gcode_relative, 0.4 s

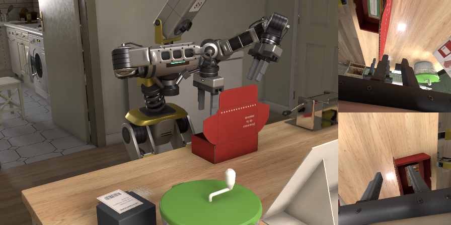R 484 -131 992, -6 0 -100, -100 -1 6, 55. L 521 50 1086, 0 -50 -87, 100 0 0, 28. Base. Camera 1570 -970 1397, -81 51 -29, 54 84 -3

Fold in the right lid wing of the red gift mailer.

T1 G91 G1 X0.5 Y0.7 Z-20.1 A0.0 B0.0 C0.0 S51.6
T2 G91 G1 X5.1 Y-24.9 Z-2.0
